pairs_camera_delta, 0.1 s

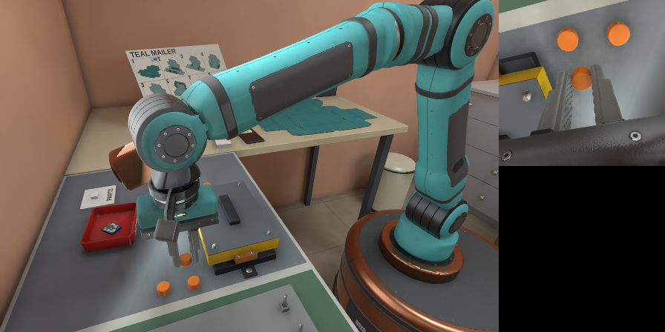R -108 151 460, -1 87 49, -94 16 -30, 19. Base. Camera 395, 2 -87 -49

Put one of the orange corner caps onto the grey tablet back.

position x=+23 y=-57 z=-24 grip=-19
